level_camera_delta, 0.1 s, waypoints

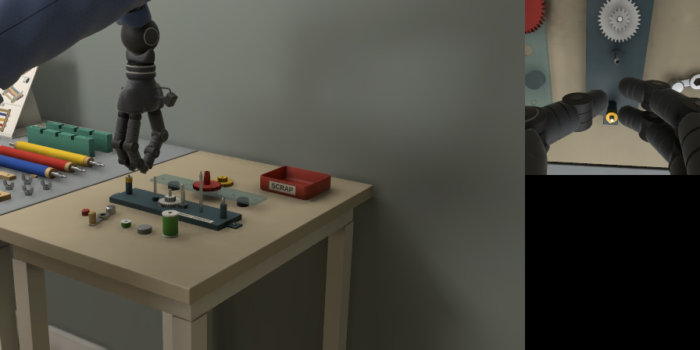R -243 415 1462, -1 100 0, -54 0 -84, 9, tips 0 -15 174, 15 15 177, -15 16 176. Base. Camera 506, 1 29 96, 100 -2 0

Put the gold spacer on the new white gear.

R479502516502498501495t500500500i500499499m500499499 B500500500
